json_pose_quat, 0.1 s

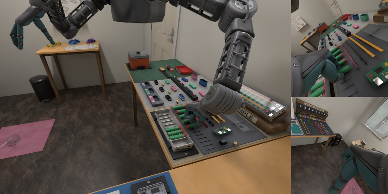R 529 -36 313, 0 0 -100, 100 0 0, 96, tips 15 -12 123, 21 106 124, 4 106 125, -13 107 122. L 201 563 20, 0 0 -100, 52 86 0, 4, tips 15 -33 124, 16 -60 125, 7 -44 69, -10 -40 60. Base. Camera 659 715 431, -61 -58 -53, -69 73 0
{"right": {"position": [0.529, -0.036, 0.313], "rotation": [0.000, 0.707, 0.707, 0.000], "gripper": 0.096, "thumb": [0.015, -0.012, 0.123], "index": [0.021, 0.106, 0.124], "middle": [0.004, 0.106, 0.125], "ring": [-0.013, 0.107, 0.122]}, "left": {"position": [0.201, 0.563, 0.020], "rotation": [0.001, 0.268, 0.963, -0.001], "gripper": 0.004, "thumb": [0.015, -0.033, 0.124], "index": [0.016, -0.060, 0.125], "middle": [0.007, -0.044, 0.069], "ring": [-0.010, -0.040, 0.060]}, "base": [0.000, 0.000, 0.000]}

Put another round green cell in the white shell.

{"left": {"position": [0.200, 0.563, 0.031], "gripper": 0.000, "thumb": [0.016, -0.042, 0.121], "index": [0.018, -0.049, 0.122], "middle": [0.007, -0.044, 0.067], "ring": [-0.010, -0.041, 0.058]}}
